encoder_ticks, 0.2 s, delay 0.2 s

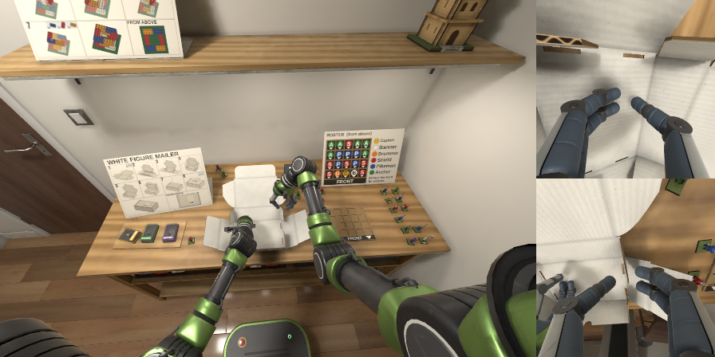R joints -3 25 76 41 -100 104, 595 -121 115, -10 0 -99, -2 -100 0, 26, tips 0 -22 145, 12 21 146, -12 21 146. L joints -28 -3 91 -41 -36 -131, 544 48 24, 37 -1 -93, 93 -3 37, 14, tips 0 16 145, 12 -15 147, -12 -15 147. Torso joints 712. Base. Head -5 50. Camera 109 -7 894, 64 -6 -76, -10 -100 0
2012,2333,2911,2514,910,3234,26,0,-22,145,12,21,146,-12,21,146,1729,2010,3082,1576,1640,555,14,0,16,145,12,-15,147,-12,-15,147,712,0,0,2048,1986,2615

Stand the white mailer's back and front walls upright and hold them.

2012,2325,2842,2507,970,3183,17,0,-17,145,12,14,146,-12,16,147,1728,2010,3066,1568,1647,569,31,0,16,145,12,-33,151,-12,-32,151,712,0,0,2048,1986,2615
